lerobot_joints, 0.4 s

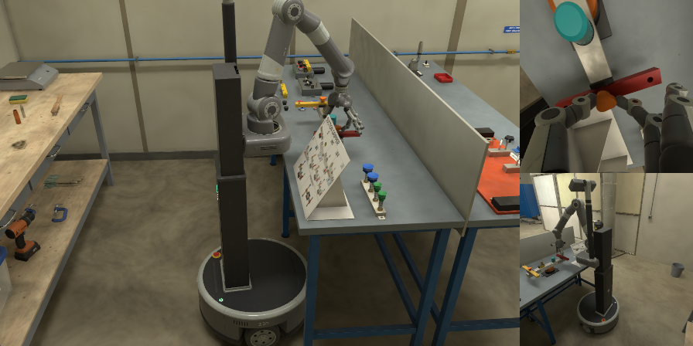R joints -19 10 -2 131 -11 46 33, 429 116 162, 0 0 -100, 88 -47 0, 28, tips 0 -27 175, 30 107 171, 0 25 177, -30 106 171. Torso joints 808. Base. Camera -217 -1758 1078, 12 85 -51, 99 -15 -1
{"j1.pos": -19.3, "j2.pos": 10.0, "j3.pos": -2.0, "j4.pos": 130.6, "j5.pos": -11.3, "j6.pos": 45.8, "j7.pos": 32.9, "grip.pos": 18, "thumb_x.pos": 0.0, "thumb_y.pos": -26.7, "thumb_z.pos": 174.7, "index_x.pos": 30.3, "index_y.pos": 107.2, "index_z.pos": 170.9, "middle_x.pos": 0.0, "middle_y.pos": 24.8, "middle_z.pos": 177.1, "ring_x.pos": -30.3, "ring_y.pos": 106.0, "ring_z.pos": 170.7, "t1.pos": 807.7, "forward.pos": 0.0, "left.pos": 0.0, "turn_left.pos": 0.0}

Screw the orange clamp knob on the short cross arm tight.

{"j1.pos": -24.6, "j2.pos": 9.7, "j3.pos": -7.8, "j4.pos": 131.0, "j5.pos": -9.9, "j6.pos": 45.8, "j7.pos": 77.5, "grip.pos": 9, "thumb_x.pos": 0.0, "thumb_y.pos": 0.5, "thumb_z.pos": 163.8, "index_x.pos": 30.3, "index_y.pos": 108.8, "index_z.pos": 169.9, "middle_x.pos": 0.0, "middle_y.pos": -16.3, "middle_z.pos": 157.1, "ring_x.pos": -30.3, "ring_y.pos": 98.9, "ring_z.pos": 175.2, "t1.pos": 807.8, "forward.pos": 0.1, "left.pos": 0.1, "turn_left.pos": 0.0}
